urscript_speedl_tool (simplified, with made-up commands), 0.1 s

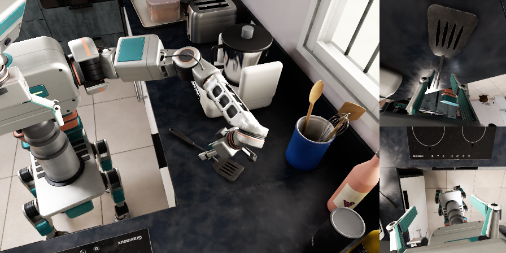R -418 561 476, 0 100 0, -89 0 -46, 144. L 63 860 637, -44 82 37, -65 0 -76, 48. Camera 910, -1 75 66, 100 1 0

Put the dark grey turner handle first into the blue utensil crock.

right: speedl(in_tool([0.000, -0.001, 0.000, 0.00, 0.00, 0.00]), a=5)
right: rq_move(0)
left: speedl(in_tool([0.023, -0.005, 0.035, 0.00, 0.00, 0.00]), a=5)
left: rq_move(171)
